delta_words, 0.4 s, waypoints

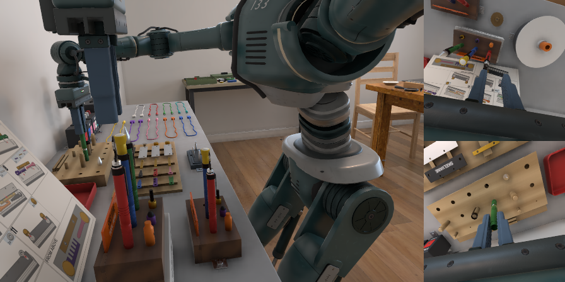R -383 223 865, 0 100 2, 0 2 -100, 12. L -111 63 328, -2 100 1, 16 2 -99, 27. Base. Camera 354, -1 30 95, 100 5 0

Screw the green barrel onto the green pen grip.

R down 6 near 1 cw 53 tipleft 1 close 12 L left 1 B500500500
